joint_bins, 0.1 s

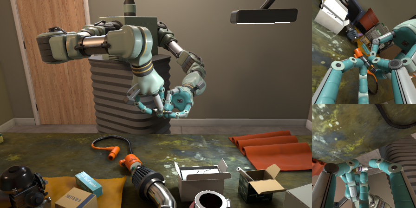R joints 80 72 -76 87 -103 108 11, 453 -418 986, -3 42 -91, -85 46 25, 28, tips 0 -22 147, 19 10 146, -19 11 147. L joints 61 -16 -79 55 -68 21 -78, 488 -399 973, 8 -98 -17, -15 -18 97, 7, tips 0 19 146, 7 -5 142, -5 -5 144. Torso joints 378. Camera 846 -996 1240, -53 78 -32, 83 55 -2

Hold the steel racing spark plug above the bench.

134 129 127 126 123 136 121 56 128 124 128 131 130 128 125 130 128 128 128 128 128 128 128 128 0 128 127 128 129 127 129 128 128 128 128
